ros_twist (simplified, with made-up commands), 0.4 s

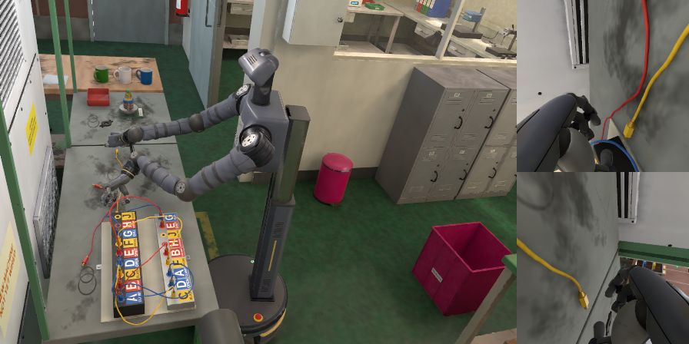R 681 -350 38, 1 -76 -66, 99 9 -8, 23, tips 16 21 106, 17 73 107, 6 43 74, -10 40 66, -21 39 60. L 606 138 42, -18 75 -64, -98 -15 10, 23, tips 16 -21 107, 16 -73 107, 6 -44 74, -10 -40 66, -21 -39 60. Base. Camera 300 1572 1237, -15 -82 -55, -99 9 14

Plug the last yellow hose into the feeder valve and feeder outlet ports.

right_twist: {linear: {x: 0.022, y: -0.016, z: 0.002}, angular: {x: -0.03, y: 0.05, z: -0.02}}
right_gripper: {position: 0.023}
right_thumb: {thumb_x: 0.000, thumb_y: 0.000, thumb_z: 0.000}
right_index: {index_x: 0.000, index_y: 0.000, index_z: 0.000}
right_middle: {middle_x: 0.000, middle_y: 0.000, middle_z: 0.000}
right_ring: {ring_x: 0.000, ring_y: 0.000, ring_z: 0.000}
right_little: {little_x: 0.000, little_y: 0.000, little_z: 0.000}
left_twist: {linear: {x: -0.004, y: -0.004, z: -0.007}, angular: {x: 0.00, y: 0.01, z: 0.00}}
left_gripper: {position: 0.023}
left_thumb: {thumb_x: 0.000, thumb_y: 0.000, thumb_z: 0.000}
left_index: {index_x: 0.000, index_y: 0.000, index_z: 0.000}
left_middle: {middle_x: 0.000, middle_y: 0.000, middle_z: 0.000}
left_ring: {ring_x: 0.000, ring_y: 0.000, ring_z: 0.000}
left_little: {little_x: 0.000, little_y: 0.000, little_z: 0.000}
cmd_vel: {linear: {x: 0.000, y: 0.000}, angular: {z: 0.000}}
